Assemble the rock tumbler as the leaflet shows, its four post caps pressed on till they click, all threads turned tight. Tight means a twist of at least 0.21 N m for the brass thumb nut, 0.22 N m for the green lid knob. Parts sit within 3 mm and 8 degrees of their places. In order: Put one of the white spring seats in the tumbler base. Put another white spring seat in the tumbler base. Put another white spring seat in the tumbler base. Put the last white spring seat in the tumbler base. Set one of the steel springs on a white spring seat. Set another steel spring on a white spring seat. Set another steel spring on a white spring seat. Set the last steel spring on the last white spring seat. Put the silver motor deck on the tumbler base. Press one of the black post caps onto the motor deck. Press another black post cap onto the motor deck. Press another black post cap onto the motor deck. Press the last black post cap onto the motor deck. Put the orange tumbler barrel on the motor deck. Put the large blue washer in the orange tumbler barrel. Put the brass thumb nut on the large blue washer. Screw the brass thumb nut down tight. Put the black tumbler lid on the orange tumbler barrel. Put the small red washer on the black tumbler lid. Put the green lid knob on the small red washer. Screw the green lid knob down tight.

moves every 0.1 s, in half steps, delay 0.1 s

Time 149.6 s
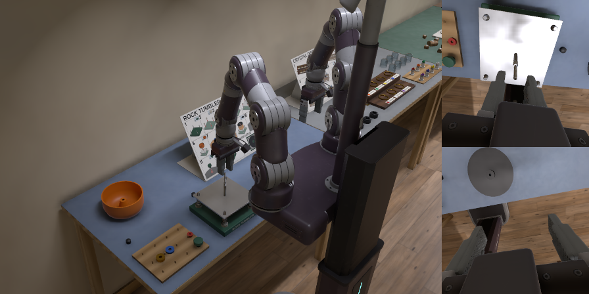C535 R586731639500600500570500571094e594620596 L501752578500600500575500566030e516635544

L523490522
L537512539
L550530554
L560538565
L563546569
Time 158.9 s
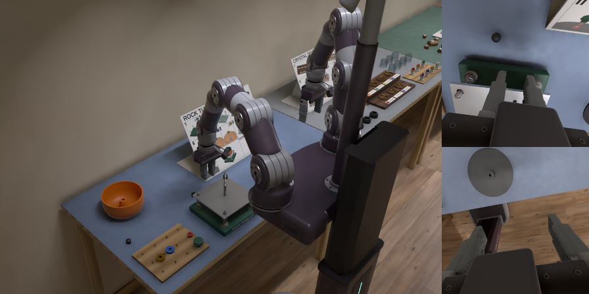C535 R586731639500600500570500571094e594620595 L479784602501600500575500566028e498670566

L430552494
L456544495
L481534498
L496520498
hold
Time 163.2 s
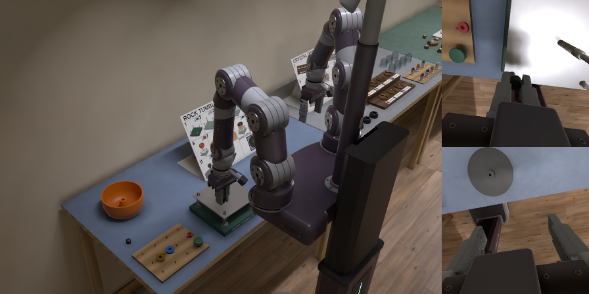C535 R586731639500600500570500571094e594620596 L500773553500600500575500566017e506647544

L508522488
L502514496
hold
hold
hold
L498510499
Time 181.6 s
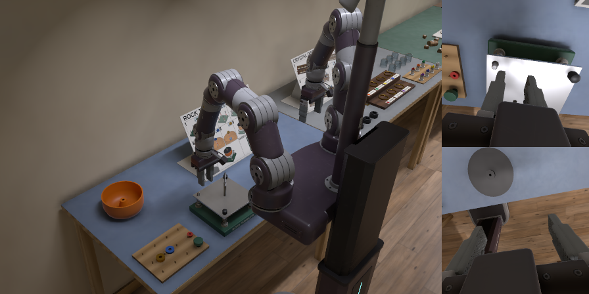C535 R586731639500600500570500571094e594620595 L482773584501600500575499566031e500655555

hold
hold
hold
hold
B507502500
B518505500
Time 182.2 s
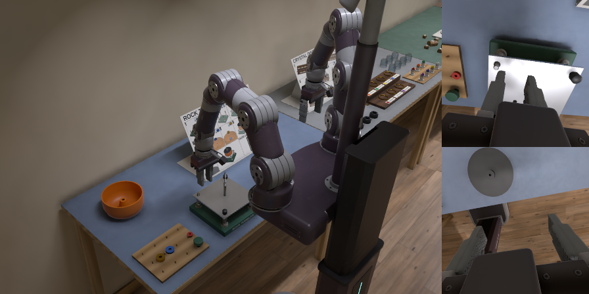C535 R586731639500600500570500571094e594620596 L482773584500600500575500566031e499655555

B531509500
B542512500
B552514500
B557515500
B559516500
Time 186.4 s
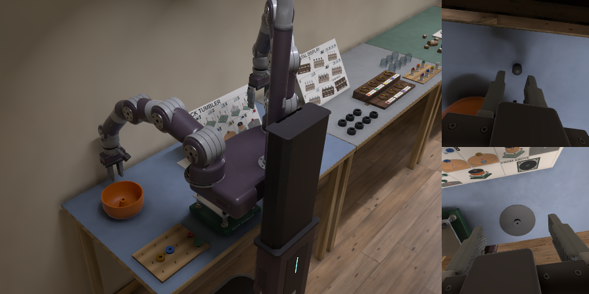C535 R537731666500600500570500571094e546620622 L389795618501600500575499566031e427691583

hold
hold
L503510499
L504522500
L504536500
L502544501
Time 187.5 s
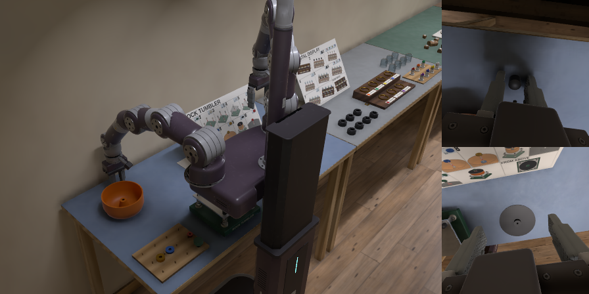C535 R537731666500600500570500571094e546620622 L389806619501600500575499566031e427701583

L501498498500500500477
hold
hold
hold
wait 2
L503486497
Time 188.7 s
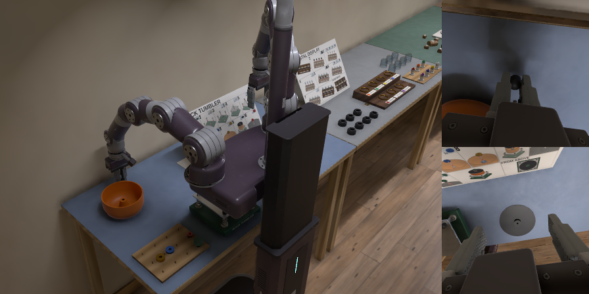C535 R537731666500600500570500571094e546620622 L397799617500600500575500566017e431687584

L598456474
L598456474
L599456475
L599456475
L598458474
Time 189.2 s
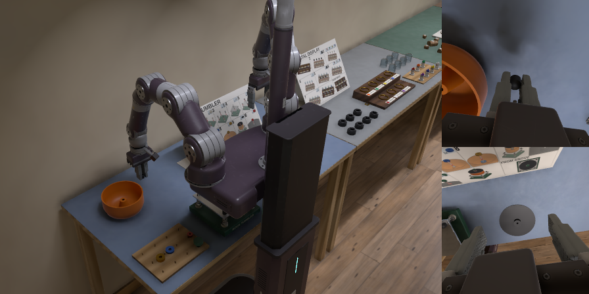C535 R537731666500600500570500571094e546620622 L419789611500600500575500566017e441670584

L598458474
L590460476
L578464479
L558474485
L537484491
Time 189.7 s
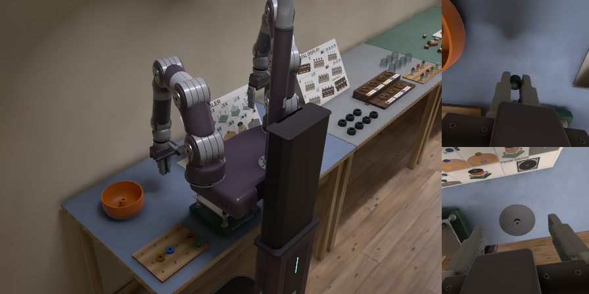C535 R538731666500600500570500571094e545620622 L445777605500600500575500566017e457654582

L518492495
hold
hold
hold
B496500500
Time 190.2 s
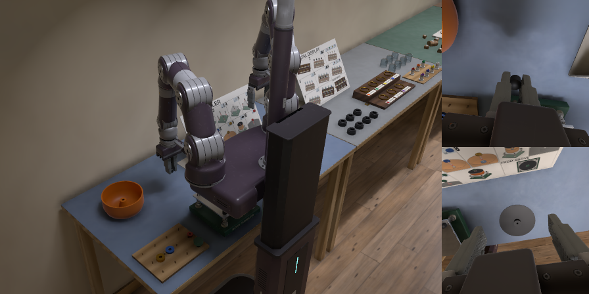C535 R537731666500600500570500571094e545620622 L448776605501600499575500566017e459653582

B485500500
B470500500
B455500500
B446500500
B442500500
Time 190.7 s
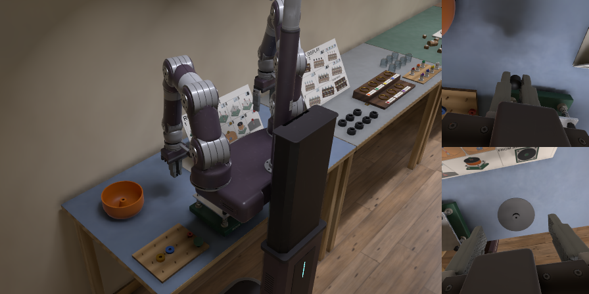C535 R547731656500600500570500571094e558620609 L458776595501600499575500566017e471653570

B445500500
B453500500
B466500500
B482500500
hold
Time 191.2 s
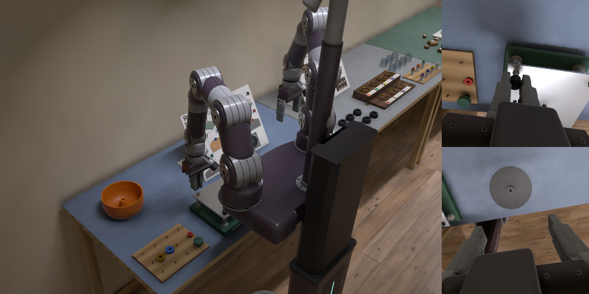C535 R566731638500600500570500571094e573620595 L476776577500600500575500566017e486653555

hold
hold
hold
hold
hold
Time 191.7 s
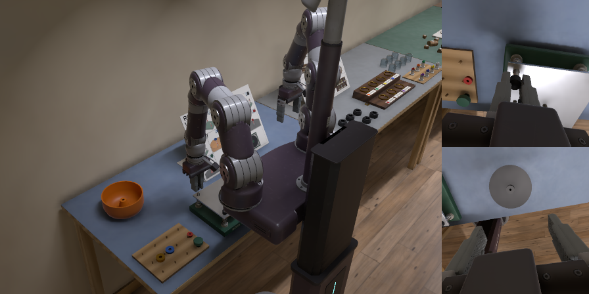C535 R565731639500600500570500571094e573620595 L475776578501600499575500566017e486653555

hold
hold
hold
hold
hold
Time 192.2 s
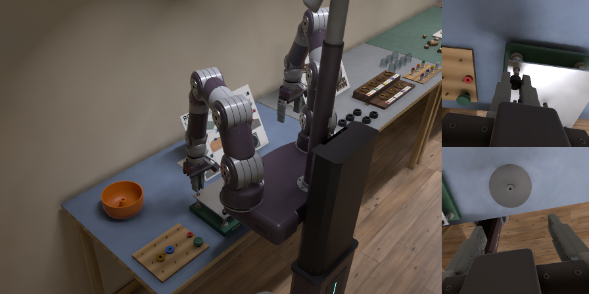C535 R565731639500600500570500571094e573620595 L475776578501600499575500566017e486653555

hold
hold
hold
hold
L501508498
L503518499
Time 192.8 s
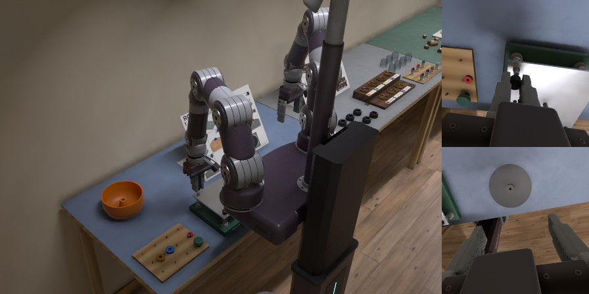C535 R565731639500600500570500571094e573620595 L475776577501600499575500566017e486654555

L503522499
L501518498
L502514496
L501510498
L501506498
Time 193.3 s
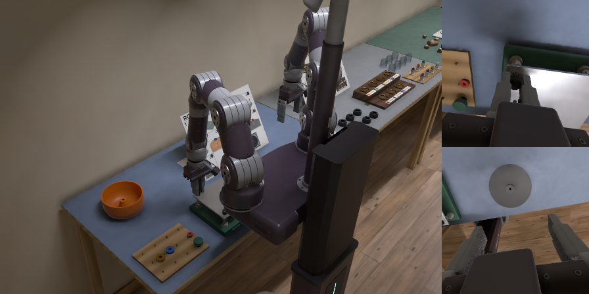C535 R565731639500600500570500571094e573620595 L476781578501600499575500566017e485657557

hold
hold
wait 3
L500498496
hold
hold
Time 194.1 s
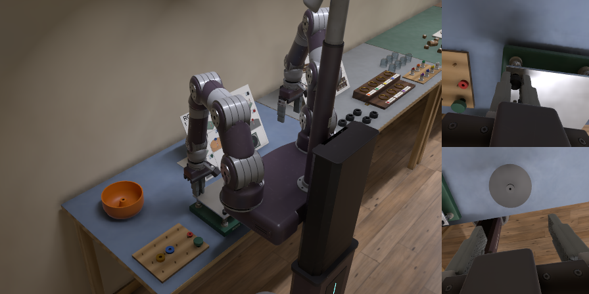C535 R565731639500600500570500571094e573620595 L476782578501600500575500566017e485658557

L500500496
L500504496
L500510496
L500514496
L500516496
L498516495
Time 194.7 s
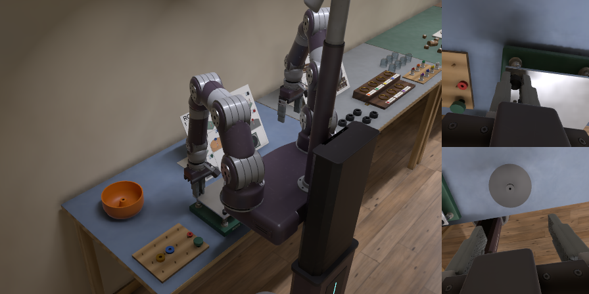C535 R565731639500600500570500571094e573620595 L476783578500600500575500566017e485659558

L498518495
hold
hold
L498512495
L498506495
L498502495
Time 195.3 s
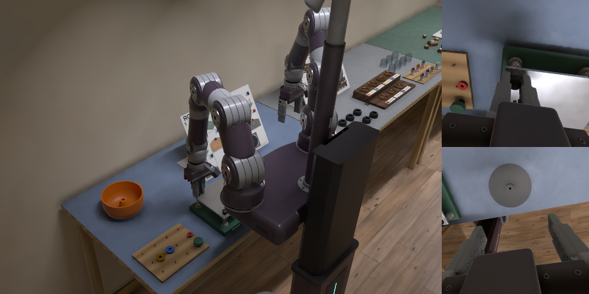C535 R565731638500600500570500571094e573620595 L476783578501600500575500566017e485659558

L498498495
L498496495
L498496495500500500511
hold
hold
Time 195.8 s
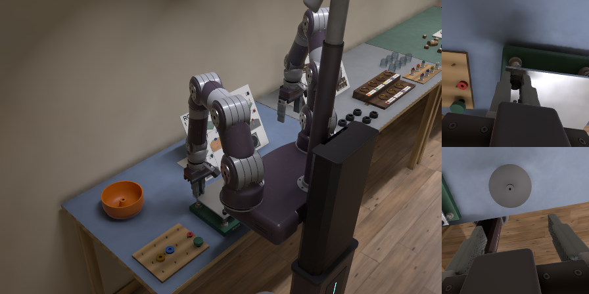C535 R565731639500600500570500571094e573620595 L476783578501600500575500566025e485659558

hold
hold
hold
hold
L502486496
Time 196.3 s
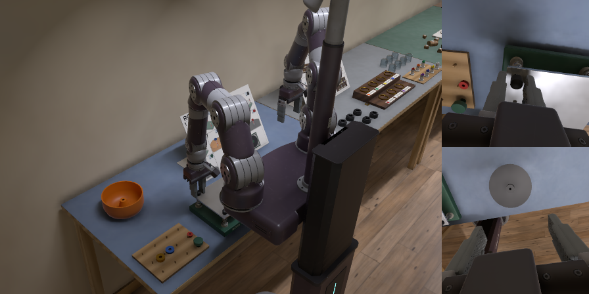C535 R565731639500600500570500571094e573620595 L475783577501600499575500566028e485658558

L502472496
L499456497
L496446498
L483456503
L465478508
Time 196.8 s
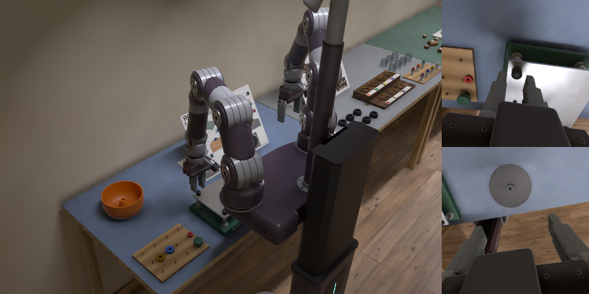C535 R565731639500600500570500571094e573620595 L475774577501600500575500566028e486652554

L440498516
L417506523
L403512528
L399512528
L398512530501500503500
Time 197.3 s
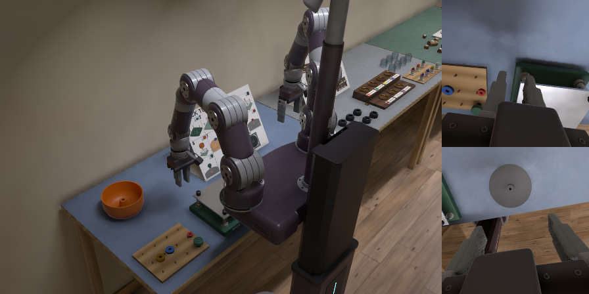C535 R565731639500600500570500571094e573620595 L456774584502600499575499566028e474657554

L398512530
L396512529
L398512530
L406512527
L418510524
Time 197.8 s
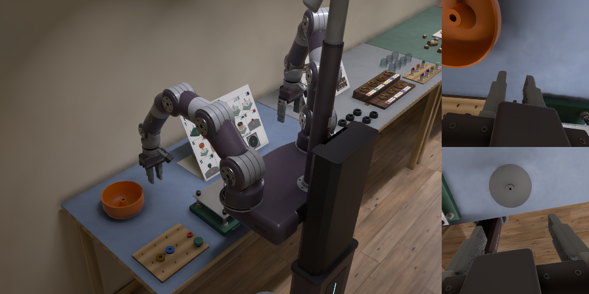C535 R565731639500600500570500571094e573620595 L429777592502600500575499566028e461672556

L440506516
L465504510
L485502504
hold
L500498500
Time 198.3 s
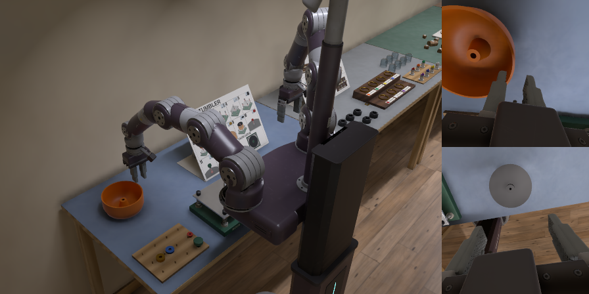C535 R565731639500600500570500571094e573620595 L417779595501600500575499566028e457679557

hold
L501500498
L499512497
L497528497
L495548496
L495560496
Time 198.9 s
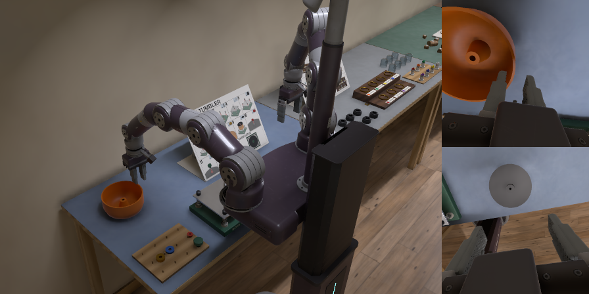C535 R565731639500600500570500571094e573620595 L417782595501600500575499566028e456682557

L500550496
L502530496
L501512498
L501502498
hold
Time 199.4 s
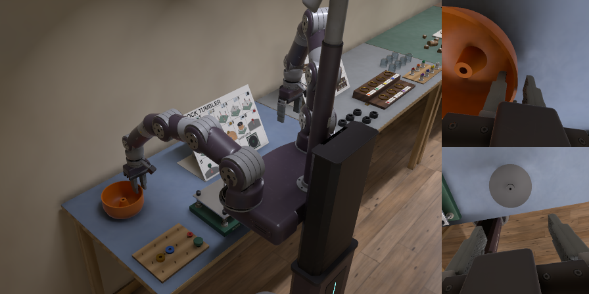C535 R565731639500600500570500571094e573620595 L416793595501600500575499566028e455691557

L501498498500500500472
hold
hold
hold
hold
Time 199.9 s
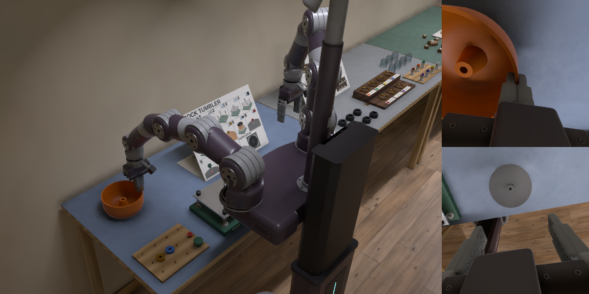C535 R565731639500600500570500571094e573620595 L416793595501600500575499566005e455691557

hold
L503484497
L509470495
L528458487
L552450478499502502500
L574442468499504502500
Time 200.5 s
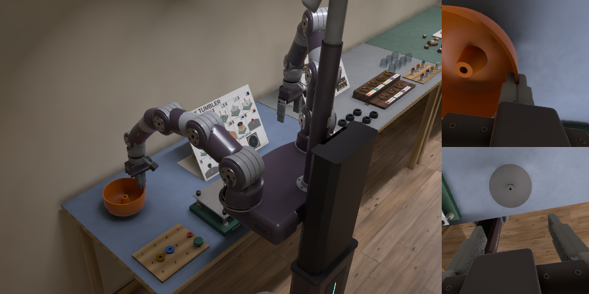C535 R565731639500600500570500571094e573620595 L422785593500600501575499566005e458680556

L587438463498506499500
L593438461498506499500
L594438459498506499500
L594440459
L594440459496504498500
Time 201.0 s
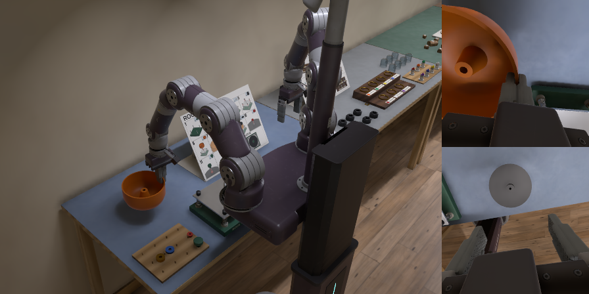C535 R565731639500600500570500571094e573620595 L445770583500600501578500562005e472655551

L594440459496506498500
L594438459499506497500
L594438459499506497500
L594440459498506499500
L594438459498506499500
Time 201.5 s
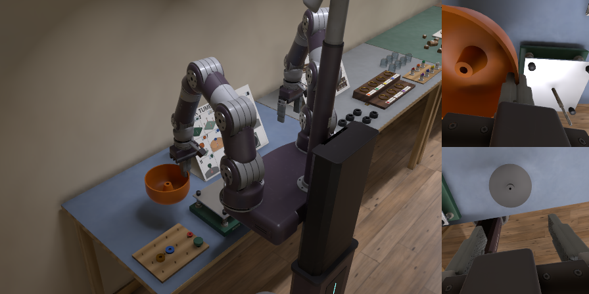C535 R565731639500600500570500571094e573620595 L467756574500600500581500559005e485640543

L594438459498506499500
L588442461
L578450465498504499500
Re500502500 L556462475e532470464
L534476483500504500500e518478480
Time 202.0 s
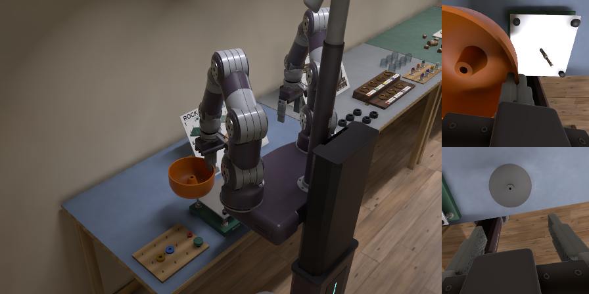C535 R565731638500600500570500571094e573620595 L490741564500600500583500556005e503626527

Re499500502 L515488491e506488496
hold
hold
hold
L510498507
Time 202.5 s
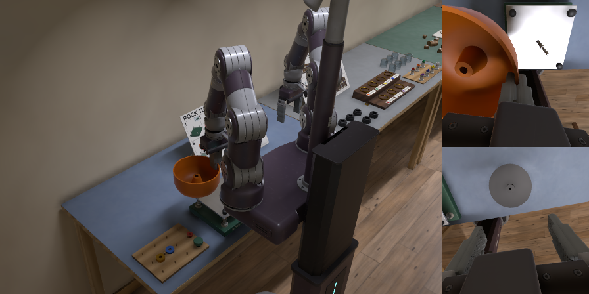C535 R565731639500600500570500571094e573620595 L492739564501600500584500555005e504624526

L524498520
L542498542
L561500559
L575500572
L578500575
